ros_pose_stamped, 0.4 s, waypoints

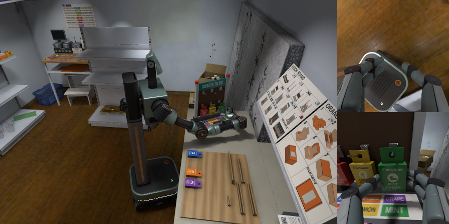R 605 -52 904, -19 98 -10, 98 20 1, 50, tips 0 -34 145, 12 34 146, -12 34 147. L 53 293 571, -34 14 -93, 82 52 -22, 39, tips 0 29 146, 12 -28 146, -12 -28 147. Base. Camera -141 -1417 1878, 17 82 -55, 97 -23 -3
right_pose: {position: {x: 0.6054, y: -0.0519, z: 0.9043}, orientation: {x: -0.466, y: -0.576, z: -0.430, w: 0.516}}
right_gripper: {position: 0.0502}
right_thumb: {thumb_x: 0.0000, thumb_y: -0.0336, thumb_z: 0.1453}
right_index: {index_x: 0.0115, index_y: 0.0338, index_z: 0.1464}
right_middle: {middle_x: -0.0115, middle_y: 0.0336, middle_z: 0.1465}
left_pose: {position: {x: 0.0531, y: 0.2926, z: 0.5708}, orientation: {x: -0.487, y: -0.853, z: 0.023, w: 0.184}}
left_gripper: {position: 0.0395}
left_thumb: {thumb_x: 0.0000, thumb_y: 0.0287, thumb_z: 0.1457}
left_index: {index_x: 0.0115, index_y: -0.0276, index_z: 0.1462}
left_middle: {middle_x: -0.0115, middle_y: -0.0282, middle_z: 0.1468}
base: {forward: 0.0000, left: 0.0000, turn_left: 0.000}

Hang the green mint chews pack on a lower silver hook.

right_pose: {position: {x: 0.6029, y: -0.0323, z: 0.9007}, orientation: {x: -0.466, y: -0.576, z: -0.431, w: 0.516}}
right_gripper: {position: 0.0353}
right_thumb: {thumb_x: 0.0000, thumb_y: -0.0170, thumb_z: 0.1414}
right_index: {index_x: 0.0115, index_y: 0.0204, index_z: 0.1436}
right_middle: {middle_x: -0.0115, middle_y: 0.0192, middle_z: 0.1436}
left_pose: {position: {x: 0.0531, y: 0.2925, z: 0.5708}, orientation: {x: -0.487, y: -0.853, z: 0.023, w: 0.185}}
left_gripper: {position: 0.0396}
left_index: {index_x: 0.0115, index_y: -0.0280, index_z: 0.1462}
left_middle: {middle_x: -0.0115, middle_y: -0.0281, middle_z: 0.1469}
base: {forward: -0.0002, left: -0.0002, turn_left: 0.000}
